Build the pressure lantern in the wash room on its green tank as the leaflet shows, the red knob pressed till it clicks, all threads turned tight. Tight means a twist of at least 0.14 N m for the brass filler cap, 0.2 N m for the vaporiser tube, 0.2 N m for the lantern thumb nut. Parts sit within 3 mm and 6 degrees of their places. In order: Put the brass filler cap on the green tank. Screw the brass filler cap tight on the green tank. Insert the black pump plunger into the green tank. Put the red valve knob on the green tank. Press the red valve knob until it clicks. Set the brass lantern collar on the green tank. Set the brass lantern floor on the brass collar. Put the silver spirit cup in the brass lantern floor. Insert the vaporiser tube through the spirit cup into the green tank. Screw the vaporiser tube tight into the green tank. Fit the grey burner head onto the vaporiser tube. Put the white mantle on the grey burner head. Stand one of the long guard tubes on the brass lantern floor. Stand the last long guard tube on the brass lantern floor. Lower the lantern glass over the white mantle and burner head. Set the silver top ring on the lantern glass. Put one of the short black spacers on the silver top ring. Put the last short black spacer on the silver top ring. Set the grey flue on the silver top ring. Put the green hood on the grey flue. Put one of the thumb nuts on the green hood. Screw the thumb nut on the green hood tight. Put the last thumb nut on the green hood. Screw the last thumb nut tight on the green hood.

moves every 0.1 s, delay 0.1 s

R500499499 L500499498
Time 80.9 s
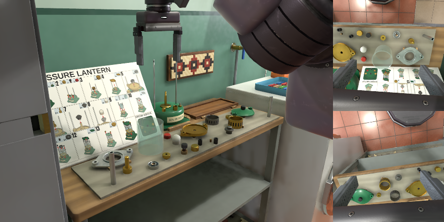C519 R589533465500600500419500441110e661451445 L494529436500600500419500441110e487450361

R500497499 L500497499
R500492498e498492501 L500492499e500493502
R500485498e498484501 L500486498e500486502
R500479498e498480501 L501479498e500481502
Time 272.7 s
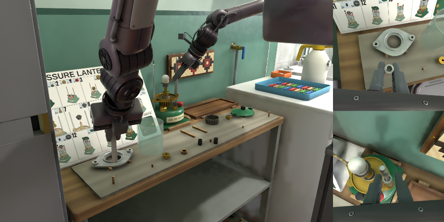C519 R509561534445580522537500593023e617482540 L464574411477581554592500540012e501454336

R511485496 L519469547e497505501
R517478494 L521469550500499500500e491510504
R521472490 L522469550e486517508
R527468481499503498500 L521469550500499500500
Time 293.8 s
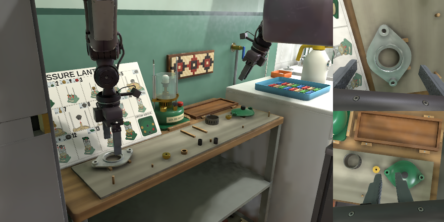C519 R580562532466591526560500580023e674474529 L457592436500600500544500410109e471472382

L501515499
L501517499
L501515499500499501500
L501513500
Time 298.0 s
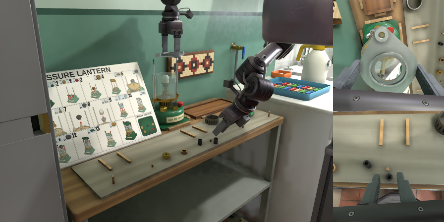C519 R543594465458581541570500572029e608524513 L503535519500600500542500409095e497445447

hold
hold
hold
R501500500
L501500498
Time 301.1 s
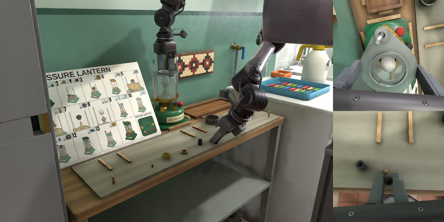C519 R541603468458581541570500572014e600519513 L499555524502600501541500409095e500458453

hold
hold
R501498499
R501491499
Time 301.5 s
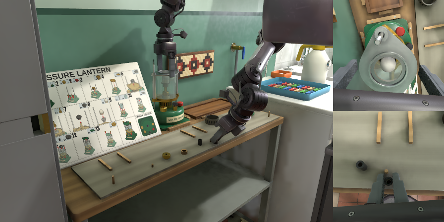C519 R541603468458581541570500572014e600519513 L499555524502600501541500409108e500458453

R500483501500499500500 L501498499
R497474509500498500500
R492466519500497500500 L501497499
R487461531501495500500 L501491499
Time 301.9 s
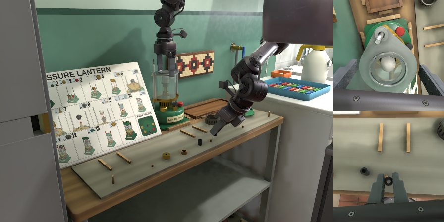C519 R540594471457581540568500573014e605520516 L499555524502600501541500409108e500457453

R483459539501493500500 L501483499500499500500
R481458542500492500500e515477524 L501470499501494498500
R481457543500492500500 L501459498502488497500
R481457542500493500500 L499455491503480496500
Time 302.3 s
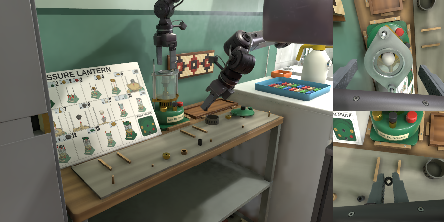C519 R533575489453581535560500580014e615514524 L499545524503600502547500412108e499453451

R482457541500493500500 L496459481504474495500
R481457541501493500500 L489482465506472496500
R481457541501493501500 L485507452507473497500
R481457541500493500500 L483520445508474498500
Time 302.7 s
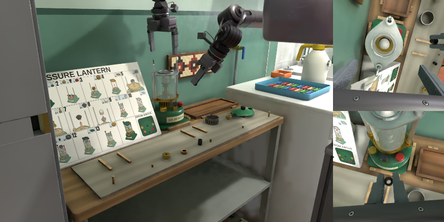C519 R525557508449581530550500586014e619503533 L496533514507599512577502436108e487447436

R481458541500492500500 L483522444507474498500
R483460540500493500500 L483523445507474498500
R486464536500494501500 L484523446507475499500
R490473526500495501500 L484523445507475499500
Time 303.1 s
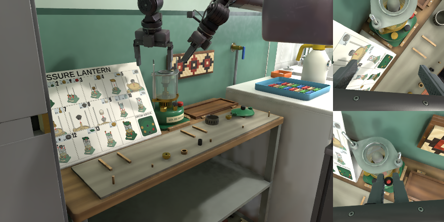C519 R516539526446581524540500591014e622491538 L487543490502597525596506472108e472456405

R494483516 L483523445507475498500
R498492507500499500500 L482523444507475498500
L482522444506476498500
L483521448506477499500
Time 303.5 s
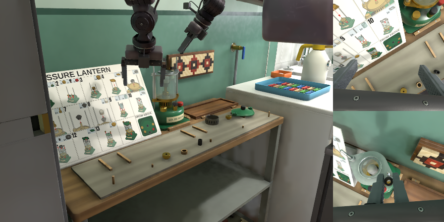C519 R514532532445581521537500593014e622487539 L479553465492593535599504511108e473465374

L485519453506478499500
L489514465504484499500
L493508479502491500500
L498503491501496500500
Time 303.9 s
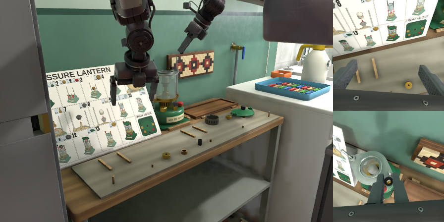C519 R514532532445581521537500593014e622487539 L472561447484591538592500539108e484470351

hold
hold
L501499500
hold
hold
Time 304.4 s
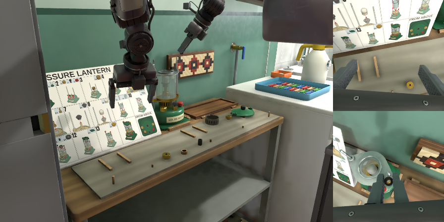C519 R513533532445581521537500593014e622487539 L472561446483591538591500541108e486471349

R502498499 L502499500
L502498501
hold
R502499500
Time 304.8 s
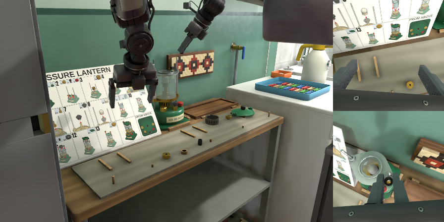C519 R514532532445581521537500593014e622487539 L472561446483591539591500541108e486471349

hold
hold
R497501502
R492502504
R490502504
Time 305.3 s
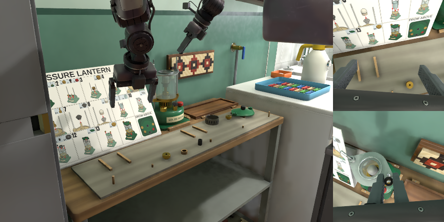C519 R512533533445581521537500593014e621487539 L472561446483591539591500541108e485470349

R491502503
R495503502501500500500
R500504501
R502506499
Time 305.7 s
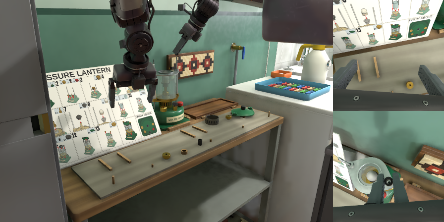C519 R508534534446581522537499593014e618487539 L472561446483591539591500541108e485470349

R502508499
R502514500
R501520500
R502523500
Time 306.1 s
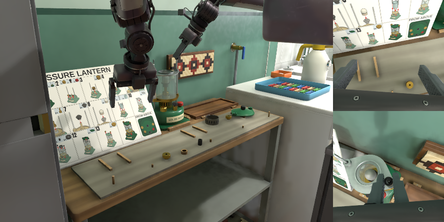C519 R509540534446581522537499593014e619489538 L472561446483591539591500541108e485470349

R502521500
R502515500
R502509500
hold
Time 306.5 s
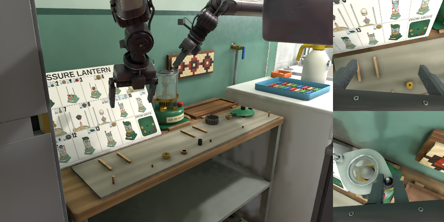C519 R509547534445581522537499593014e620493537 L472561446483591538591500541108e485470349

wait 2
R501500500
hold
R502500500500500500510 L505501500500499500460
L510504502501498501460
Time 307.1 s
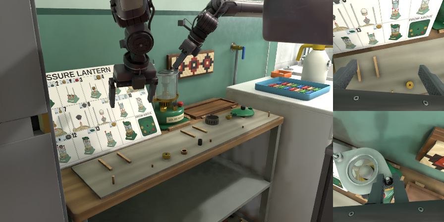C519 R509549534445581522537499593014e620493537 L472561446483591539591500541108e485470349

L520510506502498501460
L533517509503497502500
R501499500 L542522512503495503460
L548525514504494503460
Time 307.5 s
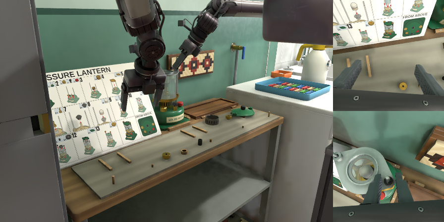C519 R509549534446581522537499593024e620493537 L481566449480589540590500544087e483471352

R503495499 L550526514504494502460
R507491498 L550527513504494502461
R514488496 L550527514505494503500
R523486495499501499500 L550527514505494503500
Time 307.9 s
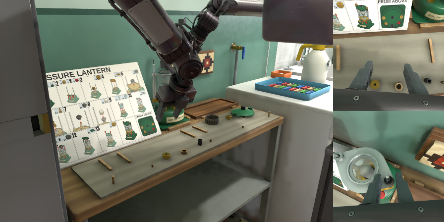C519 R510547534445581522537499593024e621493538 L502578455473586543585501552047e475480370

R534492496499503498500 L548525513504494503500
R546504499498505497500 L545523512504494502500
R554514500497506496500 L537518511504496502500
R557516501498506496500 L526512508503497501500
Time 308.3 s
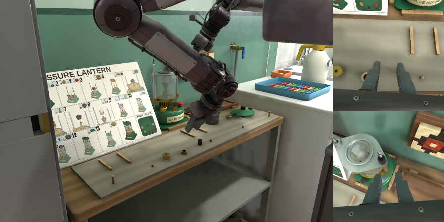C519 R524545532449583523541500591024e631491539 L522590460466583545580500560029e476496400

R557516500498506496500 L515506503
R556516498498506496500
R556516498498507496500
R555516500497507496500
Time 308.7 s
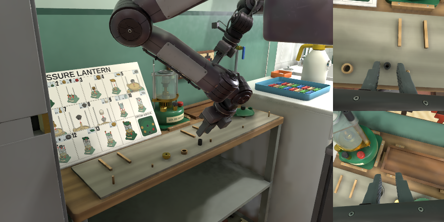C519 R549552533456586525549500587024e652490536 L530593463463581546578500563029e480501411

R553516500497506496500 L500500500
R550515500498505496500
R540511499499504496500
R526507499499503498500
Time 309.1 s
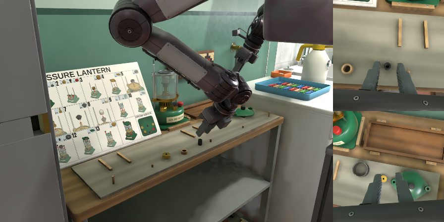C519 R573559533463590525558500582024e671483529 L530594463464581546578500563029e480501410

R513503499499502499500
hold
R500500499
hold
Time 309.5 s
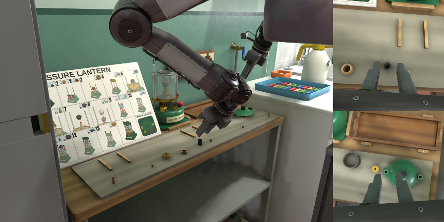C519 R581561533466591525560500580024e677479526 L530594463464581546578500562029e480501410

hold
hold
hold
R498499498 L500500497
hold
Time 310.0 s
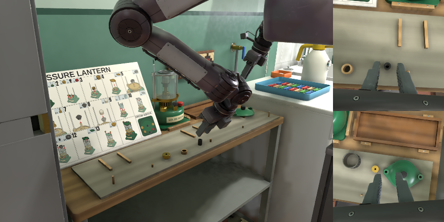C519 R581562533466591525560500580024e677480526 L530594463464581546578500562029e480501410

hold
hold
L500500499500500501500
hold
L497504503
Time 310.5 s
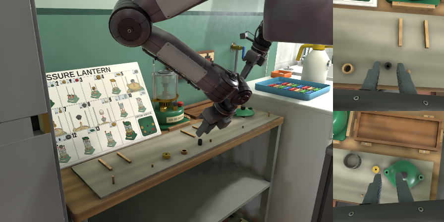C519 R580562533466591525560500580024e676480526 L529594463463581546578500562029e480501411

L494510506
L495513504
L498514501
L500514500
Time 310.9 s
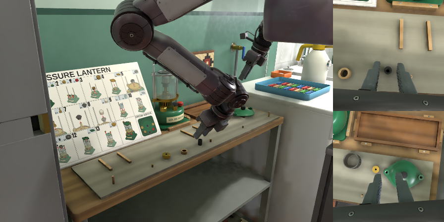C519 R580562533466591525560500580024e676480526 L528597465463581546578500563029e480504409

L500512499
L500507499
L501502498
hold
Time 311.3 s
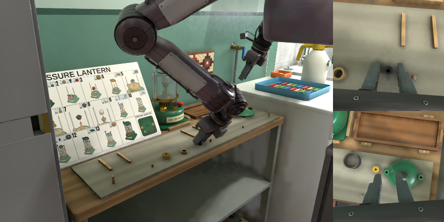C519 R580562533466591525560500580024e676480526 L527603465463581546578500563029e482506410

L500499499500500500481
hold
hold
hold
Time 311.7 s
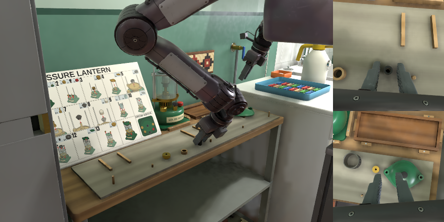C519 R580562533466591525560500580024e676480526 L528603465463581546578500563029e482506410

hold
hold
hold
hold
R495505495501501501540 L500492498
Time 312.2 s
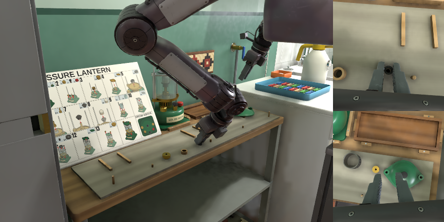C519 R580562533466591525560500580024e676480526 L528603465463581546578500563014e482506410

R488512490502503502540 L499484499
R478522484503506503540e475524510 L495475505
R469530479504507504540e466533511 L491468511
R469530478505507504540 L486468515
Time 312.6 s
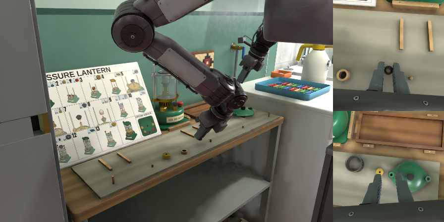C519 R575567529465589529564500577024e671486529 L527596466463581546578501562014e480504406

R473527479504507503540 L484471518
R475525481503506504540 L484472519
R478523483503505504540 L484473519e513517469
R481521485503505503539 L485474519501500500500
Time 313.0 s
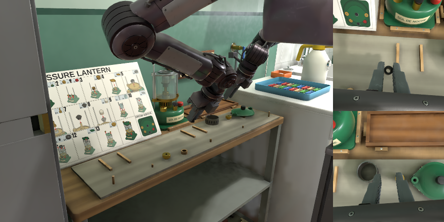C519 R561580520464585538572499570032e657500530 L520583474463581545578501562014e481507389

R481519486503505503500 L485474520
R483517488503504503500 L484474520
R488512491502503502500 L483473520
R492508494501502501500 L482472520
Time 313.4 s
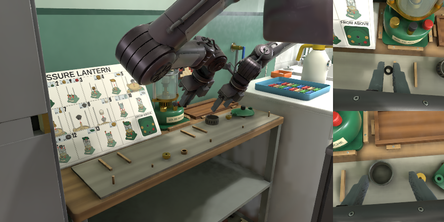C519 R553589514464582544577499564071e645507530 L514572483464581546578500562014e491518380

R494505495501501501500 L481468522
R497503497 L477462526
L473458530
L472456531
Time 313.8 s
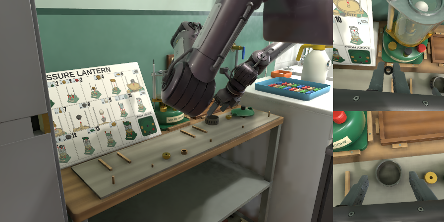C519 R550592512463581546578499563071e639509530 L505558493464581546578500562014e514536386

R501499500 L473455531
L475457530
L479462525
L485472517
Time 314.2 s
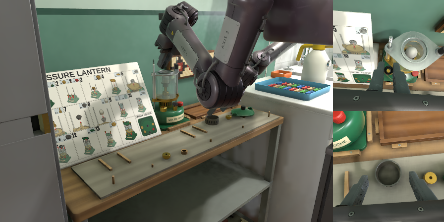C519 R550592513463581546578500563071e639509530 L493540506464581545578500562014e532540413

L491483509
L496492503
L499496500
hold
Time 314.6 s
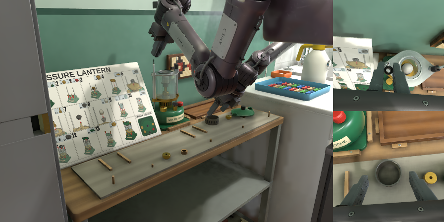C519 R550592513463581546578500563071e639509530 L489533512463581546578500562014e531537422

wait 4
R500500499
hold
hold
R498502503 L497501502
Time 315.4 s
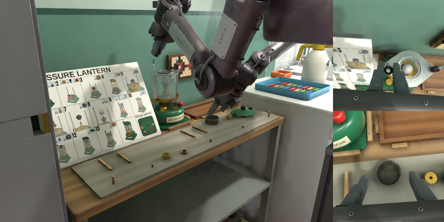C519 R550592513463581546578500563071e639509530 L489532512463581546578500563014e531537422

R494505507500501500500 L494502506
R492508508 L492502508
R493510507 L493502507
R496511504 L497502503
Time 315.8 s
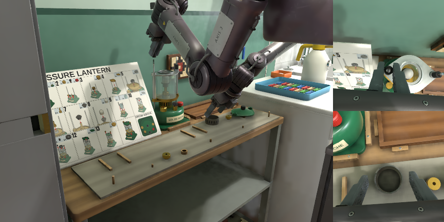C519 R547595516464581546579500562071e638510529 L486534515463581546578500563014e528536423

R499512501 L500503500
R501510499 L501505498
R501508498500500501481 L501508498
R500505499 L500515499
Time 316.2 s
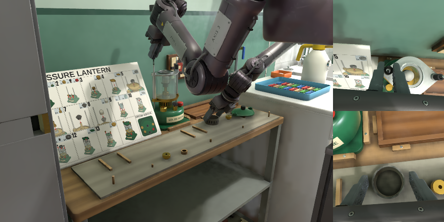C519 R547600517464581546578500562071e636511529 L486536516463581546578500563014e525535422

L500521499
L500522498
L500520498
L501515499
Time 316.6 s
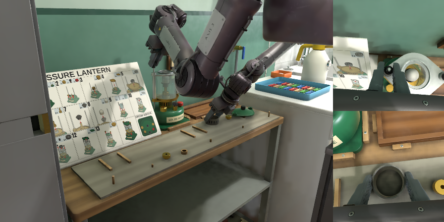C519 R546601517463581546579500562056e635511529 L485545516463581546578500563014e518535415

L501510499
hold
hold
hold
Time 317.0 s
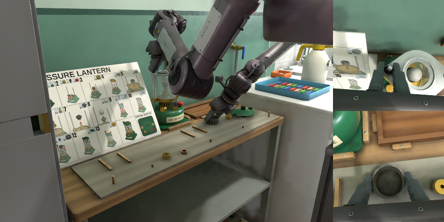C519 R546601517463581546579500562056e635511529 L485548516463581546578500563014e514535411

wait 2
Le491494506
Le485490508
Le483489508
Le482487506
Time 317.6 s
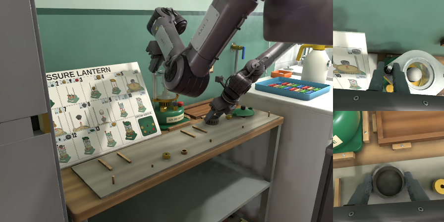C519 R546601517463581546579500562056e635511529 L486548516463581546578500563014e511533413

Le479485505
L500500499e477482503
Le475480502
Le474478501
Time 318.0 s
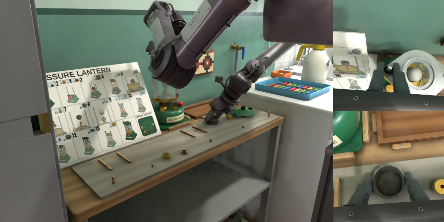C519 R547601517463581546579500562056e635511529 L486548516463581546578500563014e502527415

Le474476500
Le475474500
Le476473500
Le478472501
